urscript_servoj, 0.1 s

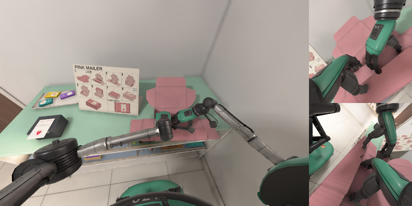R joints 15 44 -20 95 80 -75 -74, 420 -225 15, 5 2 -100, 7 100 2, 96, tips 16 -9 123, 21 106 124, 4 106 125, -13 107 122, -28 104 102. L joints 50 11 -83 100 3 -80 74, 421 -121 59, 14 -3 -99, -96 22 -14, 60, tips 15 -9 124, 21 -84 125, 4 -84 125, -12 -85 122, -28 -87 109. Torso joints 278. Base. Head -8 42. Camera 120 -11 573, 67 -10 -73, -14 -99 1
servoj([0.2665, 0.7618, -0.3466, 1.6652, 1.3921, -1.3056, -1.2859]) # right
rq_move(0) # right
set_thumb([0.016, -0.009, 0.123]) # right
set_index([0.021, 0.106, 0.124]) # right
set_middle([0.004, 0.106, 0.125]) # right
set_ring([-0.013, 0.107, 0.122]) # right
set_little([-0.028, 0.104, 0.102]) # right
servoj([0.8794, 0.1876, -1.4556, 1.7405, 0.0565, -1.4011, 1.2909]) # left
rq_move(97) # left
set_thumb([0.015, -0.009, 0.124]) # left
set_index([0.021, -0.084, 0.125]) # left
set_middle([0.004, -0.084, 0.125]) # left
set_ring([-0.012, -0.085, 0.122]) # left
set_little([-0.028, -0.087, 0.109]) # left
set_torso([0.278])
set_base([0.000, 0.000, 0.0000])
set_head([-0.1401, 0.7322])

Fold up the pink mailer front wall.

servoj([0.2720, 0.7593, -0.3617, 1.6565, 1.3713, -1.3084, -1.2801]) # right
rq_move(28) # right
set_thumb([0.016, -0.007, 0.124]) # right
set_index([0.021, 0.106, 0.125]) # right
set_middle([0.005, 0.097, 0.127]) # right
servoj([0.8601, 0.2456, -1.5028, 1.8813, -0.0439, -1.4241, 1.3140]) # left
rq_move(112) # left
set_thumb([0.015, -0.010, 0.125]) # left
set_index([0.021, -0.079, 0.125]) # left
set_middle([0.004, -0.079, 0.125]) # left
set_ring([-0.012, -0.075, 0.122]) # left
set_little([-0.028, -0.077, 0.109]) # left
set_base([0.000, 0.000, -0.0004])
